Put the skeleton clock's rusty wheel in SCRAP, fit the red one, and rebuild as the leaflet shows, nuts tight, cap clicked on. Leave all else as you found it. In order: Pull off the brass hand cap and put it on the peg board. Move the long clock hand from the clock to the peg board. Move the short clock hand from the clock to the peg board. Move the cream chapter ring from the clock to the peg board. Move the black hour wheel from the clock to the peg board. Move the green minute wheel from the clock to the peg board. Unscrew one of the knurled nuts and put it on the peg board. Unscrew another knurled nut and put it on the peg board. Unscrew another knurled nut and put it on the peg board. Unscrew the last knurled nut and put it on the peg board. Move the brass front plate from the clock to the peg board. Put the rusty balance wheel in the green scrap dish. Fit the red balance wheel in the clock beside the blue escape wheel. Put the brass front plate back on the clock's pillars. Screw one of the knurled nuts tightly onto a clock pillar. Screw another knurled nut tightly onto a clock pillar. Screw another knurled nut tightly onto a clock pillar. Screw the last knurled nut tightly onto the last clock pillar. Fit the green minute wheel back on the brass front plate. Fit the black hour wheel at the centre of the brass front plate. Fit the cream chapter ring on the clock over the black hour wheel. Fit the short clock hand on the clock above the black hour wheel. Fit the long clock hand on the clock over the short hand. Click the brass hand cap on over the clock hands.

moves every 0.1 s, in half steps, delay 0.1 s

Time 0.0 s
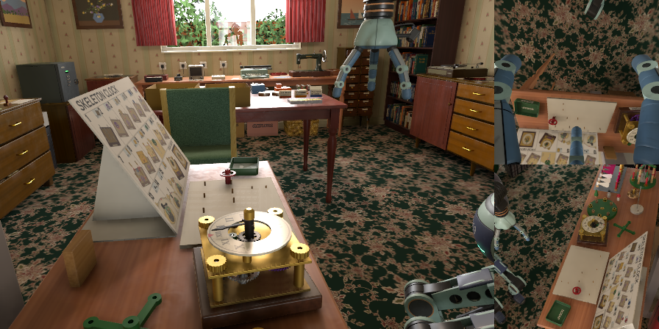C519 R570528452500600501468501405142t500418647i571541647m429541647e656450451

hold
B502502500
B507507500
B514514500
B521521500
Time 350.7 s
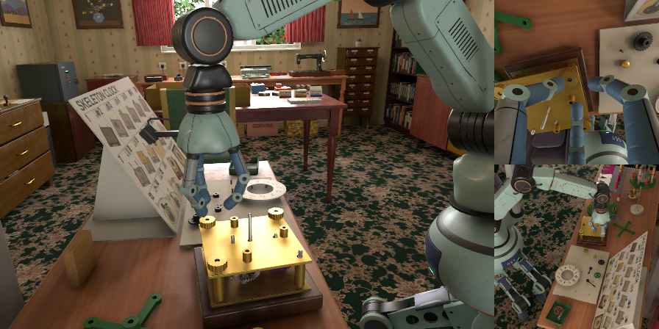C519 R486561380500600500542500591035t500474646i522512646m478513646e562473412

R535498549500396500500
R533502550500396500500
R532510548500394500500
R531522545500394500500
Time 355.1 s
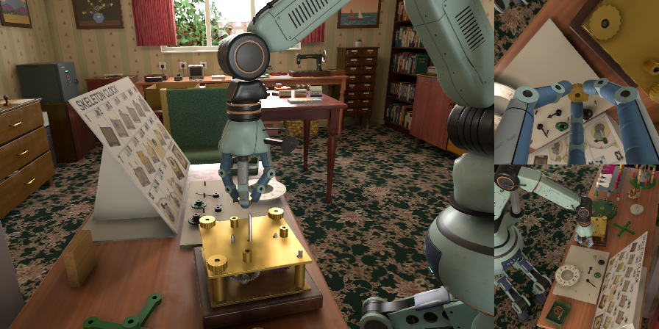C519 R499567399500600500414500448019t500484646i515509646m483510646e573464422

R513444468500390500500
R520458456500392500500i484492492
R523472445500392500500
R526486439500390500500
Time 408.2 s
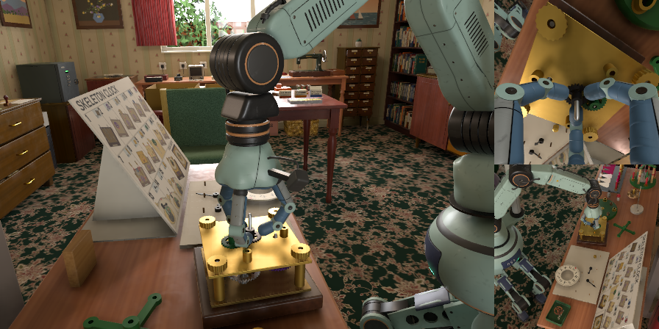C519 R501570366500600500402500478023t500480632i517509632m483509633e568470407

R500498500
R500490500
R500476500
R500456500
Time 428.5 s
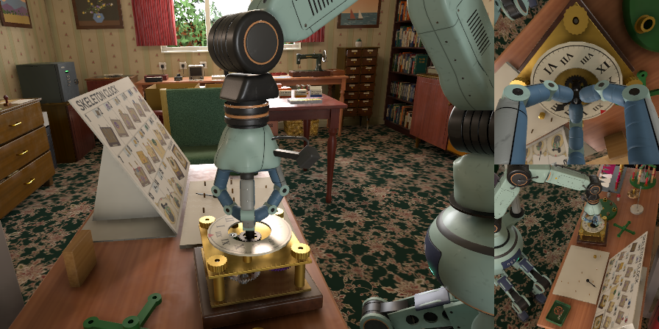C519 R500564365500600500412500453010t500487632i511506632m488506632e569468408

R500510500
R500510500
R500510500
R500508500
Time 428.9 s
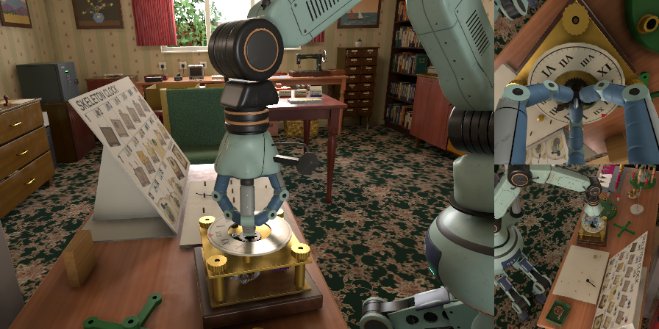C519 R500566365500600500412500453010t500487632i511506632m488506632e569469408

R500506500
Rt500503498i497497497
hold
hold
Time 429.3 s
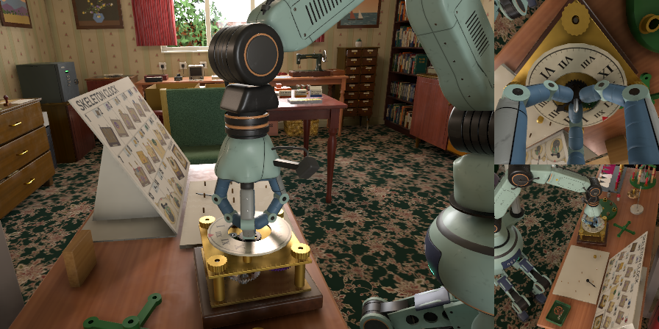C519 R500568365500600500412500453010t500487632i511506631m488505632e568469408

R500500500t500501499i498498499m502499499
Rt500500501i499500500m500500501
Rt500498500i502501500m498501500
Rt500496500i504502500m496502500
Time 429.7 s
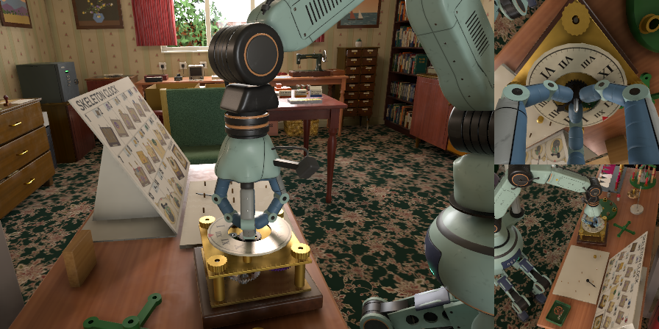C519 R500567366500600500412500453011t500486632i512506632m488506632e568469408

Rt500495500i504502500m496502500
Ri503502500m496502500
Rm498502500
Ri502502500
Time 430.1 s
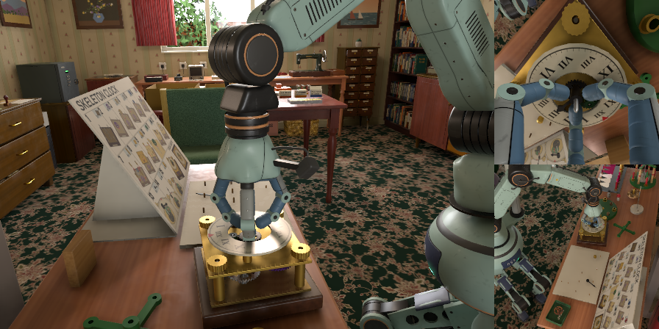C519 R500568366500600500412500453021t500481632i516508632m484508632e568469408

Ri501501501m499502501
R500498500i501501501
R500486500
R500468500t500499500
R498456513500502500500
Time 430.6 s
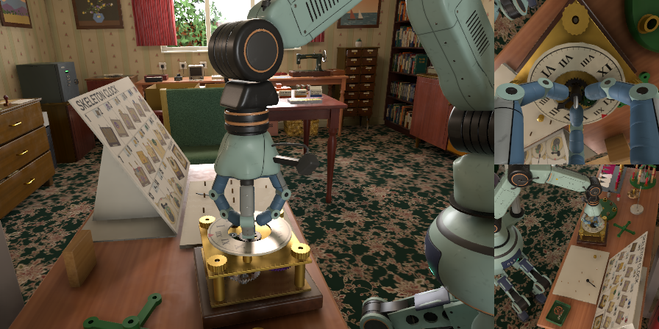C519 R500565365500600500412500453024t500480632i517510632m483510633e569469408

R493454533500506500500
R484464560500512500500
R476480587500518500500
R472494605500522500500
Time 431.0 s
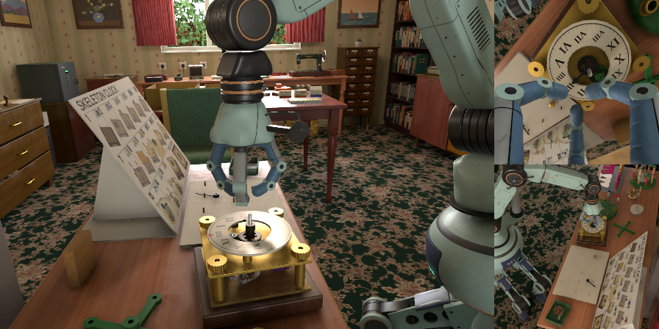C519 R498557375500600500409500459024t500480632i517510632m483510633e572466412

R469498609500522500500
R469500609500522500500
R471500608500520500500
R471500608503522501500
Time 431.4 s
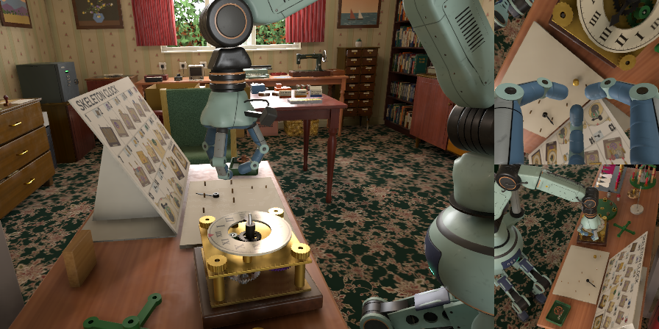C519 R492557399500600499403500475024t500480632i517510632m483510633e572465420

R471500608503522501500
R470502606502522499500
R471502608500522500500
R472512605501520502500
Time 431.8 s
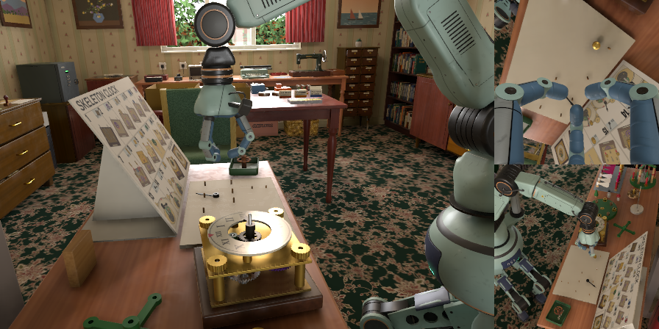C519 R485557422500600499400500491024t500480632i517510632m483510633e569467427

R475530594503520501500
R480556574502520499500
R486580546502520499500
R492582520501518502500
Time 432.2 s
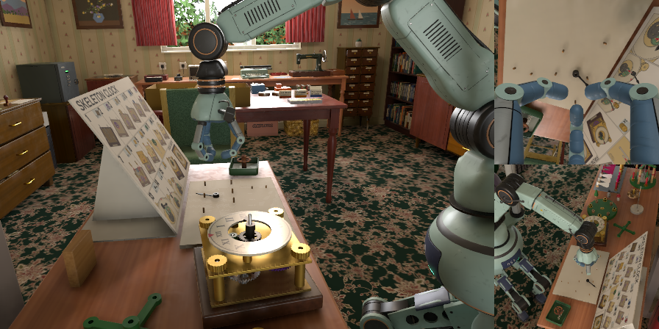C519 R481565441501600499400501506024t500480632i517510632m483510633e563472434

R498568505501514502500
R500544500501508502500
R500520500
hold
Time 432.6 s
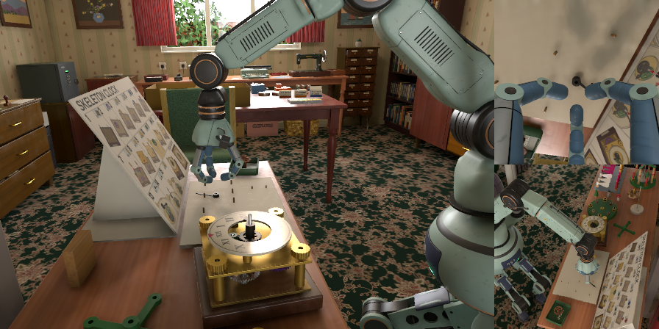C519 R480578443500600500401500515024t500480632i517510632m483510633e558476435

hold
hold
R498514501
R499528503500498500500
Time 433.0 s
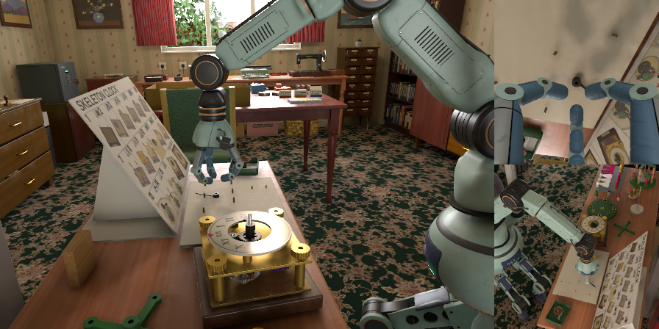C519 R480579443499600500401500515024t500480632i517510632m483510633e558476435

R499540503500496500500
R498542501500496500500
R500534500
R500522500
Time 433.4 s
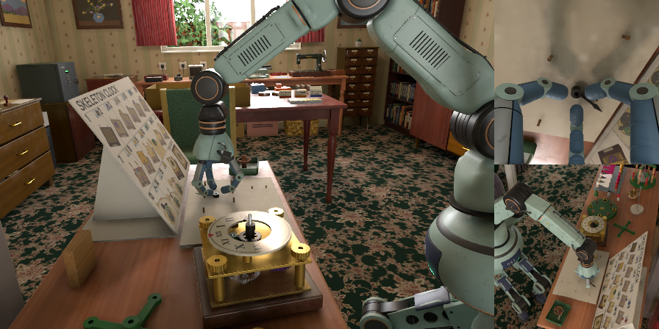C519 R480587443500600500401500513024t500480632i517510632m483510633e556480436

R500512500
hold
hold
hold
hold
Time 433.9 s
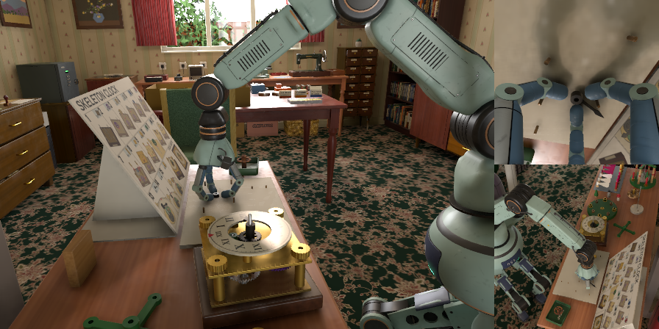C519 R480589443500600500401500513024t500480632i517510632m483510632e554481436

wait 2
Rt500505500i496498500m504498500
hold
Ri496498500m504498500
Rt500504500i496497500m504498500
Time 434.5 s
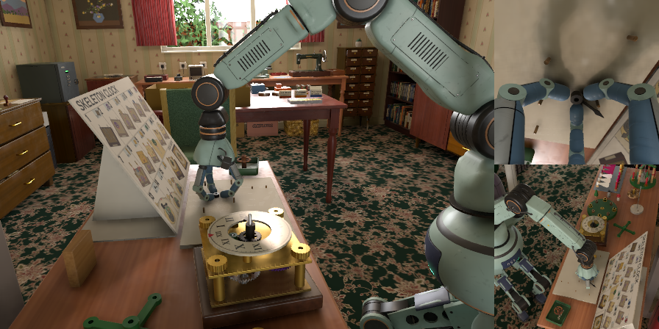C519 R480589443500600500401500513018t500483632i515509633m485509632e554481436

Ri496497500m504498500
Rt500504500i496498500m504498500
Rt500500499i498499499m501499499
Rt500502498i496498497m504498497
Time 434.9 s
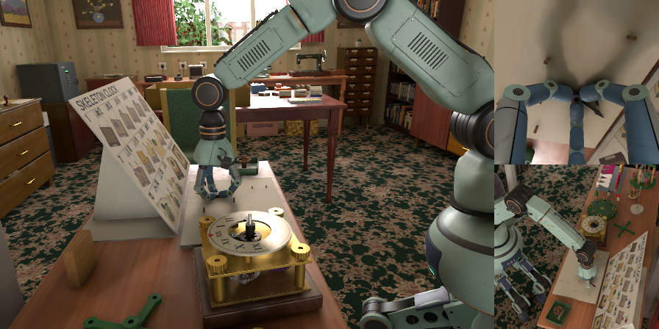C519 R480589443500600500401500513011t500486633i512507633m488507633e555481436

Rt500503497i495497495m505497495
Rm505497497
Ri496498497
Rm504498498
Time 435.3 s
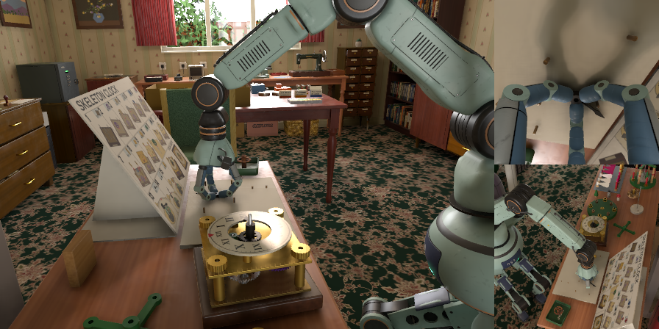C519 R480589443500600500401500513010t500486632i511506632m489506632e554481436

hold
R500494500m504498497
R500478500
R500460500
